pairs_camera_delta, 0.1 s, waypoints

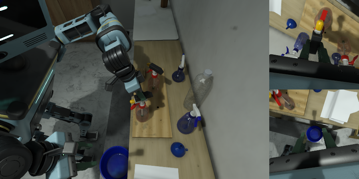R -136 200 423, 50 34 80, 39 73 -56, 44. L 31 25 593, 44 61 66, -18 -66 73, 22. Base. Camera 720, -5 -58 -81

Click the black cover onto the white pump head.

R: position x=+0 y=+0 z=+0 rotation rx=+0.0 ry=-0.2 rz=+0.5 | L: position x=+1 y=+3 z=+0 rotation rx=+6.7 ry=-2.5 rz=+0.2 grip=-22 | base forward=+0 left=+0 turn_left=+0.0
